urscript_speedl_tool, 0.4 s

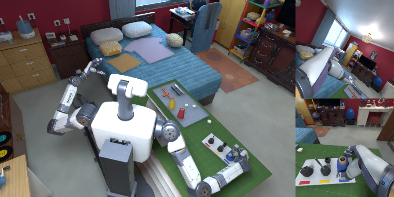R 638 1181 658, -20 80 56, 94 -1 34, 67, tips 15 4 125, 24 86 126, 6 87 126, -10 41 59, -22 40 53. L -296 813 1119, 95 16 28, 19 42 -89, 96, tips 15 12 123, 21 -106 124, 4 -106 125, -13 -107 122, -28 -104 102. Base. Camera 1276, 2 71 70, 100 -3 0

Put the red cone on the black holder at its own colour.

speedl(in_tool([0.190, -0.039, -0.059, 0.06, 0.02, -0.05]), a=5) # right
rq_move(63) # right
set_thumb([0.001, 0.008, 0.000]) # right
set_index([0.000, 0.000, 0.000]) # right
set_middle([0.000, -0.002, 0.000]) # right
set_ring([0.000, 0.002, 0.007]) # right
set_little([0.002, -0.003, 0.010]) # right
speedl(in_tool([0.000, 0.000, 0.000, 0.00, 0.00, 0.00]), a=5) # left
rq_move(0) # left
set_thumb([0.000, 0.000, 0.000]) # left
set_index([0.000, 0.000, 0.000]) # left
set_middle([0.000, 0.000, 0.000]) # left
set_ring([0.000, 0.000, 0.000]) # left
set_little([0.000, 0.000, 0.000]) # left
set_base([0.000, 0.000, 0.000])
